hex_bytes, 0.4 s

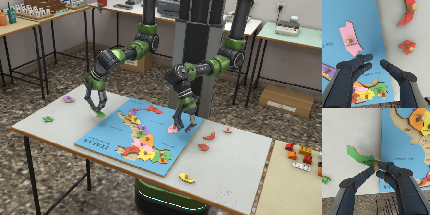R -247 742 1287, 4 99 -12, 94 -7 -33, 3, tips 0 -11 146, 12 12 147, -12 6 146. L 146 756 1178, -1 100 1, 73 2 -69, 15, tips 0 17 146, 12 -16 146, -12 -16 147. Base. Camera 828, 3 49 87, 100 -6 0

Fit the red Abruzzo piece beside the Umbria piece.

A60B3985C7ED8118BAFFF8008008008008008008008008008C8B218477F47F7800DFE800800800800800800800800800800800800
